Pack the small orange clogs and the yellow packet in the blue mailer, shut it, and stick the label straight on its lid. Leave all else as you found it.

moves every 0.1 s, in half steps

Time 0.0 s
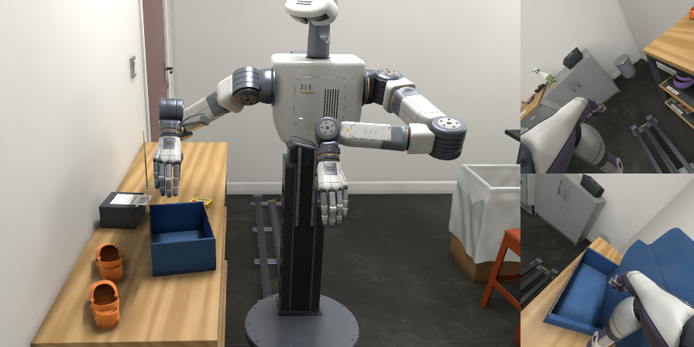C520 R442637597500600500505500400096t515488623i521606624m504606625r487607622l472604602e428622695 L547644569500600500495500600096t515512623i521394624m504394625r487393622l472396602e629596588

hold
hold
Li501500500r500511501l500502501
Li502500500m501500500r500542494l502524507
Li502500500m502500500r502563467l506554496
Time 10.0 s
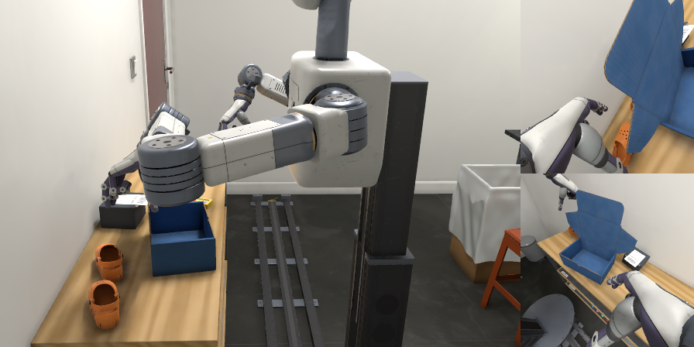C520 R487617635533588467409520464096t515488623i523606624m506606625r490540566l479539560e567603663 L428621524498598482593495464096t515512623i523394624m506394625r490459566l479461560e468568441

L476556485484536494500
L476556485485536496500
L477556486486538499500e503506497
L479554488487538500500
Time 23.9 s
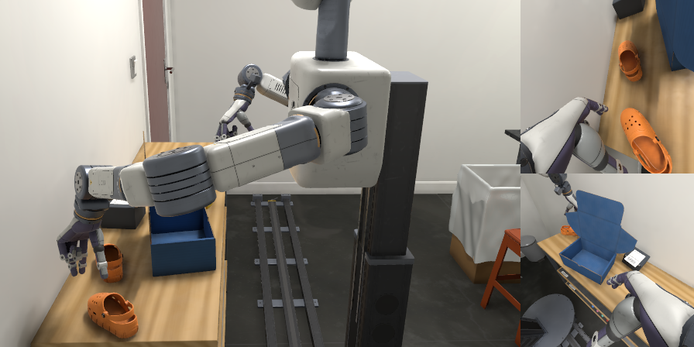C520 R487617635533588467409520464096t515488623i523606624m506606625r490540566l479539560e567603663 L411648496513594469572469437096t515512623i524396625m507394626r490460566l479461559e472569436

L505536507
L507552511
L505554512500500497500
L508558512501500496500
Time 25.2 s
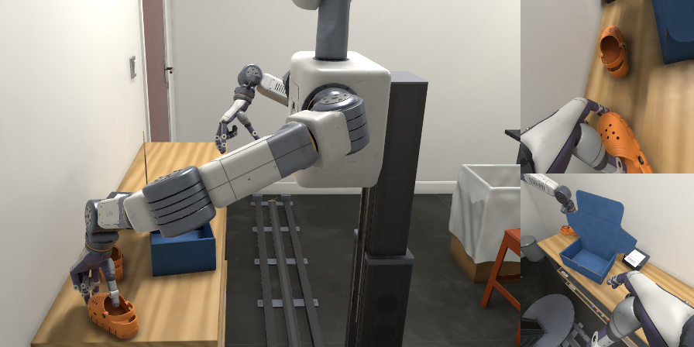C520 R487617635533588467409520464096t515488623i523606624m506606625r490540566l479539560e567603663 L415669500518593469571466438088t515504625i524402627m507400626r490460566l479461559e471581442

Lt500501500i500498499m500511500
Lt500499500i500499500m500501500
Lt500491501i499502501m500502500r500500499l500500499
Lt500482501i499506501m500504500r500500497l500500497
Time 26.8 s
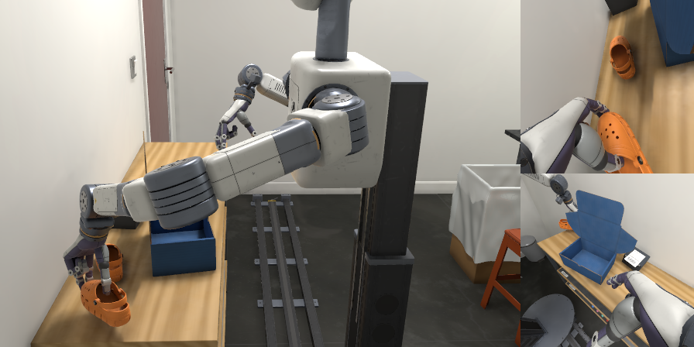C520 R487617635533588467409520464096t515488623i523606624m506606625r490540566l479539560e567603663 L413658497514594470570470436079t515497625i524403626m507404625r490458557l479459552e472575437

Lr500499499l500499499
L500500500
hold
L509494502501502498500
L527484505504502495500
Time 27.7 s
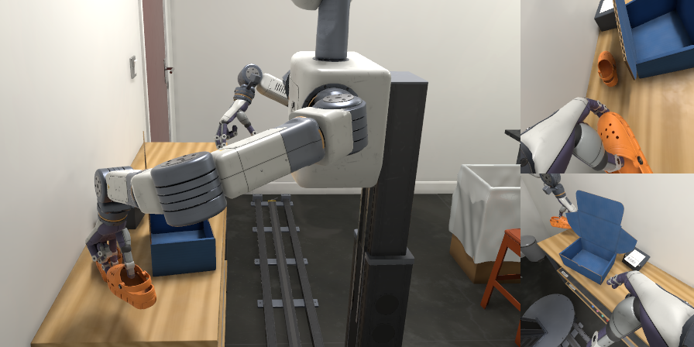C520 R487617635533588467409520464096t515488623i523606624m506606625r490540566l479539560e567603663 L429647500523594474563465430079t515497625i524403626m507404625r490458556l478458551e476570431

L596446522503518484500
L596448522503520484500
L590450520500522487500
L577450520498522493500e504472495
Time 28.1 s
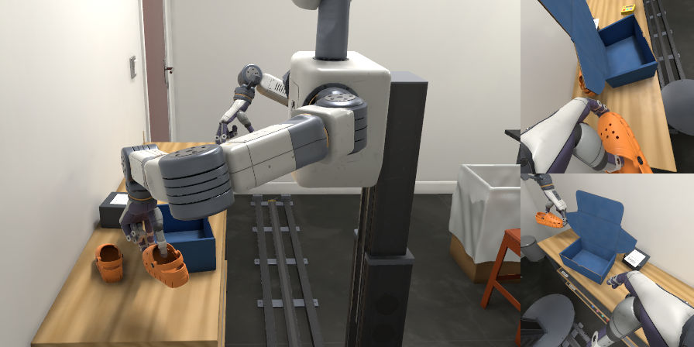C520 R487617635533588467409520464096t515488623i523606624m506606625r490540566l479539560e567603663 L448637504527592471549461422079t515497625i524403626m507404625r490458556l478458551e480566426

L559454529496526499500
L541456547497530503500
L532464568498534506500
L526474581499534507500
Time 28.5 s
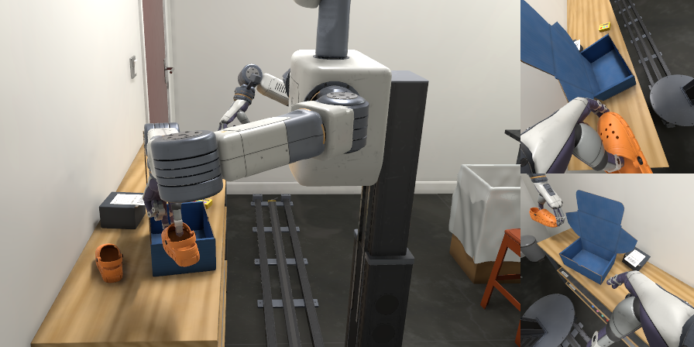C520 R487617635533588467409520464096t515488623i523606624m506606625r490540566l479539560e567602663 L456629514517592464533461414079t515497625i524403626m507404625r490458556l478458551e476561430

L514488592499530507500
L494500599498524512500e439496592
L477508606499518514500e440494601
L472510609500512516500
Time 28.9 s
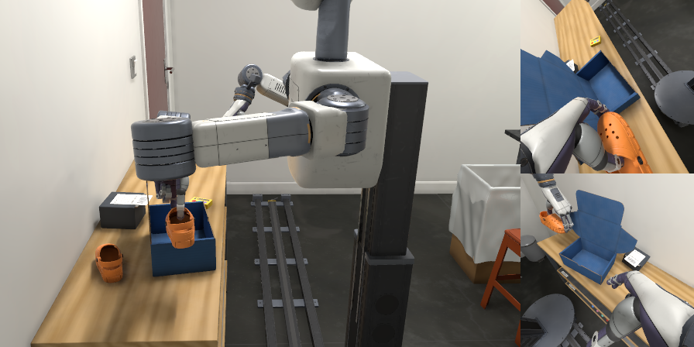C520 R487617635533588467409520464096t515488623i523606624m506606625r490540566l479539560e567603663 L454629534503592462522462410079t515497625i524403626m507404625r490458556l478458551e464560448

L472510609504508514500
L472514606505504512500
L470516605508502512500
L469518607508500512500
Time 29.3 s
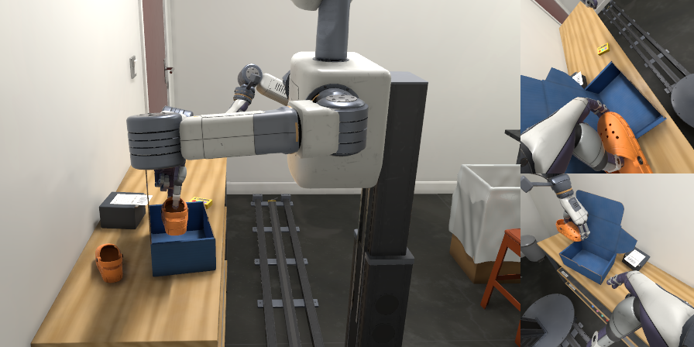C520 R487617635533588467409520464096t515488623i523606624m506606625r490540566l479539560e567603663 L448632556494593465522467408079t515497625i524403626m507404625r490458556l478458551e457563468

L470520605505500512500e486512598
L470522605504498511500e492516600
L473520595502496510500e500536591
L478516573501496508500e507554570
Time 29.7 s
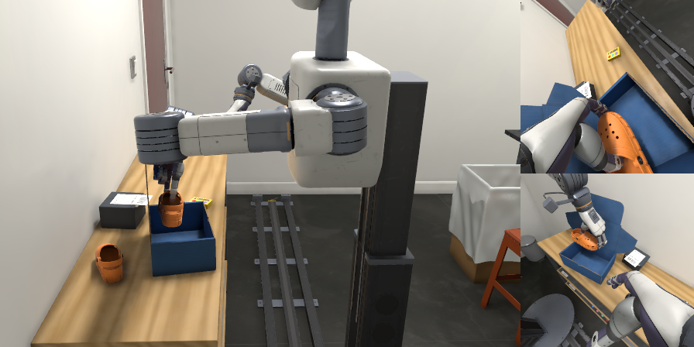C520 R487617635533588467409520464096t515488623i523606624m506606625r490540566l479539560e567603663 L442636577489594466526470408079t515497625i524403626m507404625r490458556l478458551e456568487

L486510545501496506500e507540545
Le504520517
hold
hold
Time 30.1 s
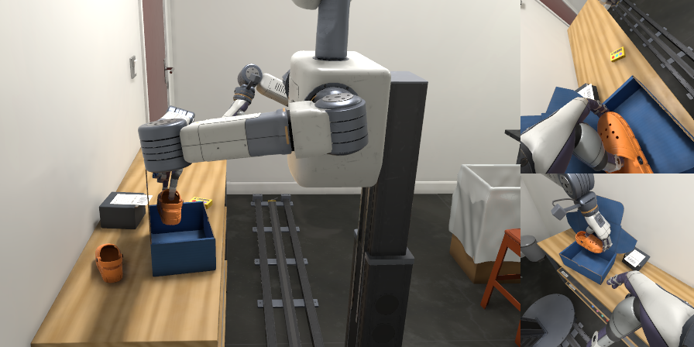C520 R487617635533588467409520464096t515488623i523606624m506606625r490540566l479539560e567602663 L441637581488593466528471409079t515497625i524403626m507404625r490458556l478458551e457573493

L500500500
L499502502500500503500
L492514501497500510500e503518505
L486530501493498515500e508536512
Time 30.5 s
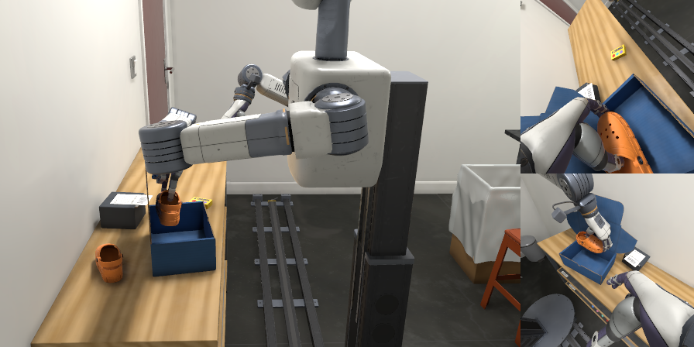C520 R487617635533588467409520464096t515488623i523606624m506606625r490540566l479539560e567603663 L440639581484592465529471409079t515497625i524403626m507404625r490458556l478458551e457574493

L484550500493498515500e514558514
L486560499495500512500e521574507
L491568498498500509500e527586502
L498568499e531584500
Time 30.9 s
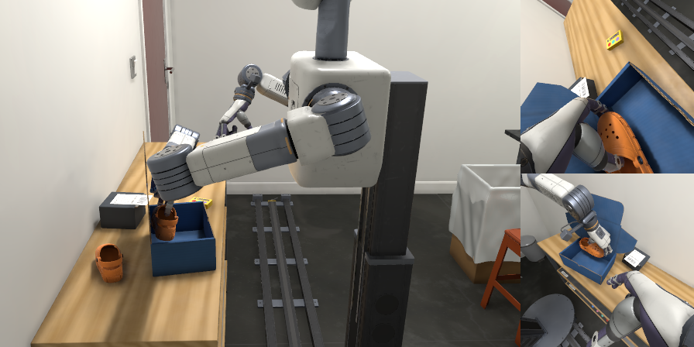C520 R487617635533588467409520464096t515488623i523606624m506606625r490540566l479539560e567603663 L437651580478590462532470410079t515497625i524403626m507404625r490458556l478458551e461588495

L504564498e527564502
L506554499500500500500e519540503
L503544500501500498500e517534501
L502536501e520538501
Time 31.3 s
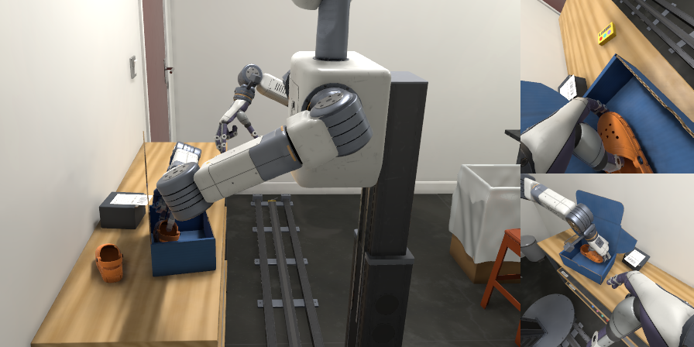C520 R487617635533588467409520464096t515488623i523606624m506606625r490540566l479539560e567603663 L438661580478590463532471410079t515497625i524403626m507404625r490458556l478458551e465599495

L500532500500500497500e519532503
L498528499t500491501i499506501m500507500
L498518499t500497500i500502500m500502500
Lt500501500i500499500m500499500
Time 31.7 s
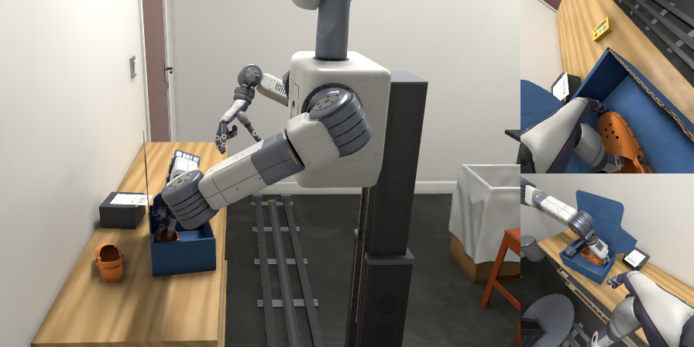C520 R487617635533588467409520464096t515488623i523606624m506606625r490540566l479539560e567603663 L438666580479590462532470410081t515498624i524402625m507403625r490458556l478458551e468604496

Lt500503500i500497500m500497500
Lt500505500i500499501m500495500
Lt500511499i500494499m500492500r500500503l500501504
Lt500509499i500496499m500496500r500501504l500501503
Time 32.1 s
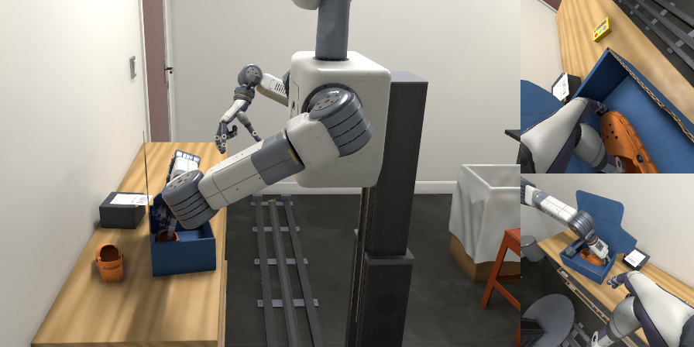C520 R487617635533588467409520464096t515488623i523606624m506606625r490540566l479539560e567603663 L438666580479590463532470410096t515507624i524396625m507396626r490458558l478459553e468604496

Li500499500r500500505l501502505
Lr500501504l500500503
Li500501500r500500504l500499503
Lr500500502l500500502
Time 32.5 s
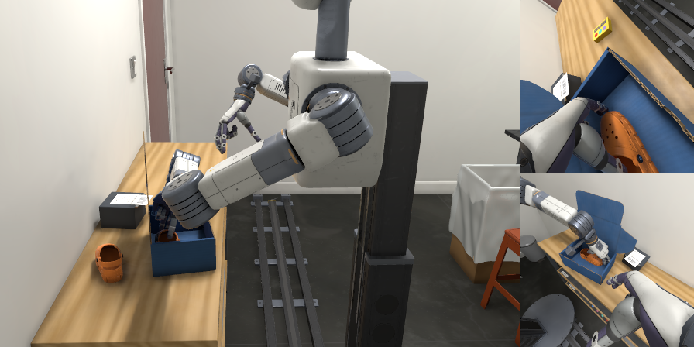C520 R487617635533588467409520464096t515488623i523606624m506606625r490540566l479539560e567603663 L438666580479590463532470410096t515510624i524397625m507396625r490459563l478459557e468604496

Lr500500502
hold
Ll500500501
L501496498502500494500r500501501
L505486494506502487500
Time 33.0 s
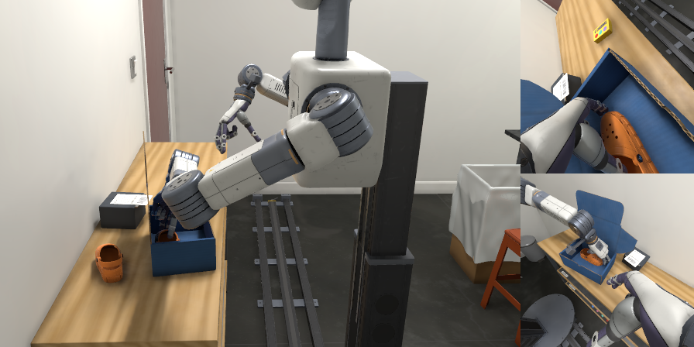C520 R487617635533588467409520464096t515488623i523606624m506606625r490540566l479539560e567603663 L438665580481591463531470410096t515510624i524397625m507396625r490459565l478460559e468604496

L506470492507502482500r500501501l501501501
L505450497508504481500
L503432505506506487500
L498422509503508497500e478460498
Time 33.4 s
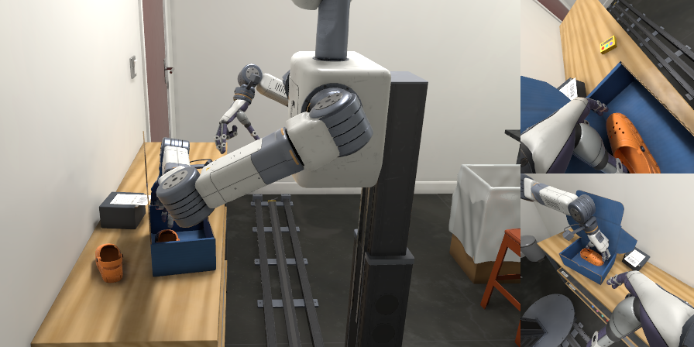C520 R487617635533588467409520464096t515488623i523606624m506606625r490540566l479539560e567603663 L439655580490594468525472407096t515510624i524397625m507396625r490460566l479461559e466601493

L496416515496510507500e468432507
L494412513491510514500e468422517
L497420513489508514500e478436521
L498436512491506511500e488458521
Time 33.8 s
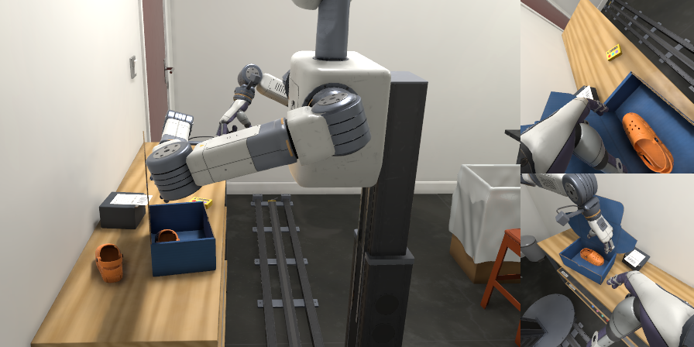C520 R487617635533588467409520464096t515488623i523606624m506606625r490540566l479539560e567603663 L438638582480591464521469408096t515510624i524397625m507396625r490460566l479461559e460588495

L499460507494504508500e493474515
L499482504e496486507
hold
hold
hold
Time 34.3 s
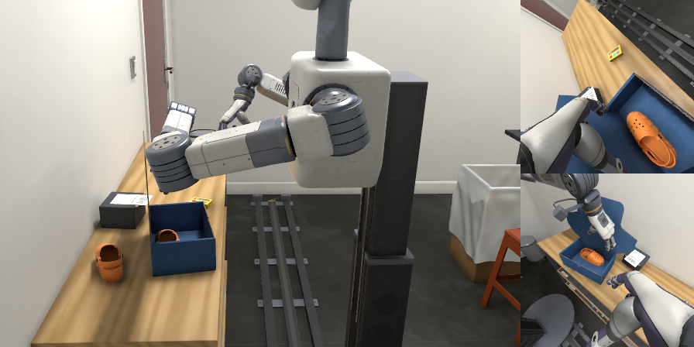C520 R487617635533588467409520464096t515488623i523606624m506606625r490540566l479539560e567603663 L438634583477590463521467408096t515510624i524397625m507396625r490460566l479461559e459584497

B500499500
B500491498
B499476494
B499460490
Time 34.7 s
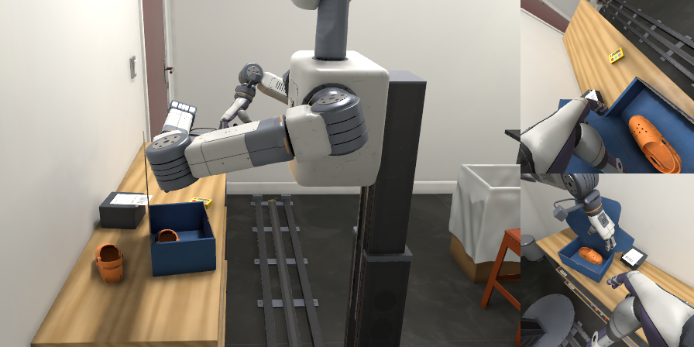C520 R488616640533589467409521465096t515488623i523606624m506606625r490540566l479539560e568603667 L438634589477590464520468407096t515510624i524397625m507396625r490460566l479461559e459584502

B499449487
B500445487
B501448488
B500460490
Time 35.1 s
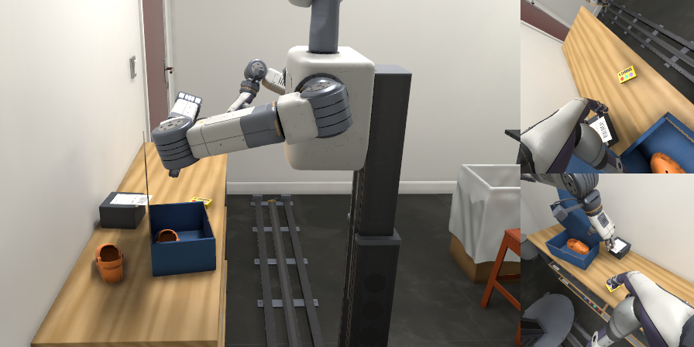C520 R490617667531588465407520468096t515488623i523606624m506606625r490540566l479539560e571603688 L438635618475590464517467407096t515510624i524397625m507396625r490460566l479461559e456584527

B500476494
hold
hold
hold
